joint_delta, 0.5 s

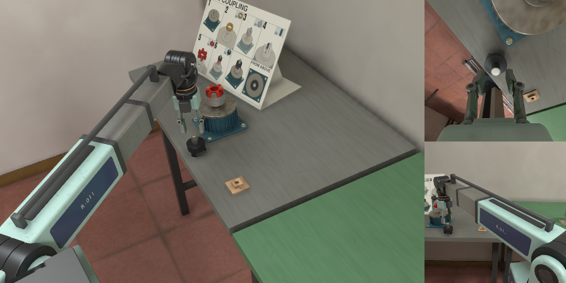R joints 57 93 130 104 0 -93 -18, 426 -583 92, 0 0 -100, -63 -78 0, 42. Torso joints 663. Base. Camera -673 -97 975, 70 -35 -62, -53 -84 -13

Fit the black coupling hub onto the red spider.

R501481499499500518499500
